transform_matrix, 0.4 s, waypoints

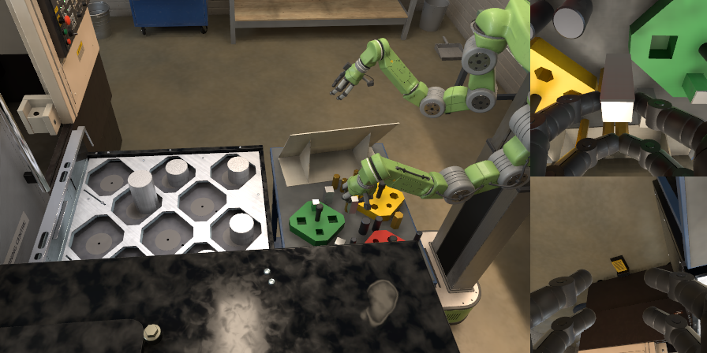R 509 -402 216, 48 -17 -86, 35 94 0, 41, tips 18 -28 146, 18 29 146, -18 28 146, -18 -28 146. L 543 126 154, 2 -37 -93, 100 0 2, 19, tips 19 16 146, 18 -19 147, -18 -5 142, -18 6 143. Base. Camera 955 1074 1302, -7 -68 -73, -100 8 2
right matrix: -0.808 0.345 0.478 0.509 0.299 0.939 -0.172 -0.402 -0.508 0.004 -0.861 0.216; gripper: 0.041; thumb: 0.018 -0.028 0.146; index: 0.018 0.029 0.146; middle: -0.018 0.028 0.146; ring: -0.018 -0.028 0.146
left matrix: 0.003 1.000 0.020 0.543 0.928 0.005 -0.374 0.126 -0.374 0.020 -0.927 0.154; gripper: 0.019; thumb: 0.019 0.016 0.146; index: 0.018 -0.019 0.147; middle: -0.018 -0.005 0.142; ring: -0.018 0.006 0.143
base: 0.000 0.000 0.000

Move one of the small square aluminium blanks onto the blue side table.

right matrix: -0.808 0.345 0.478 0.510 0.299 0.939 -0.173 -0.402 -0.508 0.003 -0.861 0.215; middle: -0.018 0.029 0.146; ring: -0.018 -0.029 0.146
left matrix: 0.003 1.000 0.004 0.529 0.925 -0.001 -0.379 0.120 -0.379 0.004 -0.925 0.082; gripper: 0.004; thumb: 0.019 -0.002 0.138; index: 0.018 0.007 0.136; middle: -0.018 0.007 0.137; ring: -0.018 -0.008 0.136
